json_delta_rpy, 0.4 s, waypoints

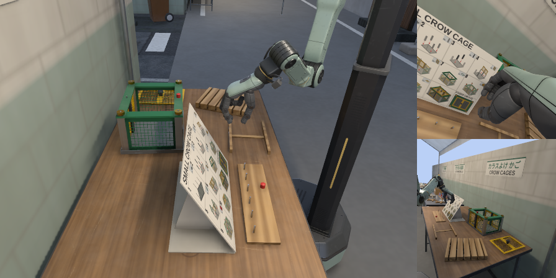R 240 469 226, 0 0 -100, 95 31 0, 28, tips 19 33 149, 31 80 150, 9 80 149, -13 48 79. Base. Camera -108 1321 737, 40 -74 -55, -87 -49 3

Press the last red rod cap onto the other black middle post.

{"arm": {"position": {"x": -98.8, "y": 35.3, "z": -102.8}, "rotation": {"roll": 0.2, "pitch": 0.4, "yaw": 7.0}, "thumb": {"thumb_x": -0.1, "thumb_y": 0.1, "thumb_z": 0.0}, "index": {"index_x": 0.0, "index_y": 0.1, "index_z": 0.0}, "middle": {"middle_x": 0.0, "middle_y": 0.1, "middle_z": 0.0}, "ring": {"ring_x": 0.0, "ring_y": 0.0, "ring_z": 0.1}}, "base": {"forward": 0.1, "left": 0.0, "turn_left": 0.0}}
